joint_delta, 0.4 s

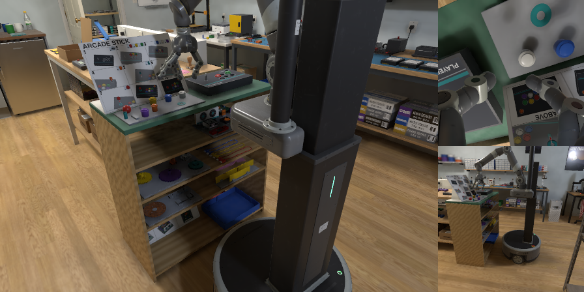R joints 4 23 16 101 -26 67 -76, 589 78 989, 0 -1 -100, 31 95 -1, 42, tips 0 -34 176, 30 125 157, 0 32 178, -30 122 159. Torso joints 718. Base. Camera -544 697 1335, 72 -50 -49, -58 -82 -2

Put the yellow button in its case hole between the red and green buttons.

R438544547458466508439501t500500500i500500500m500500500r500503497 B500500500
